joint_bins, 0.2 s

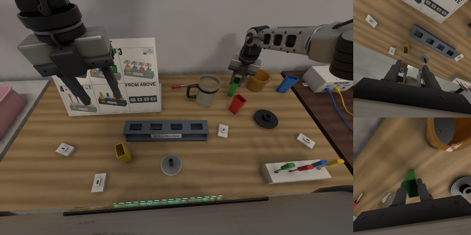R joints 86 30 -116 46 -72 67 -138, 580 -314 76, 0 0 -100, -48 -88 0, 28. L joints 139 39 -127 123 -53 72 -103, 322 146 304, -10 -2 -99, 21 -98 0, 54. Torso joints 427. Base. Head -4 57. Camera 110 -5 527, 54 -3 -84, -6 -100 0

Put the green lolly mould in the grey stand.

133 130 124 134 130 129 131 59 102 141 129 145 97 118 153 126 128 128 128 128 128 128
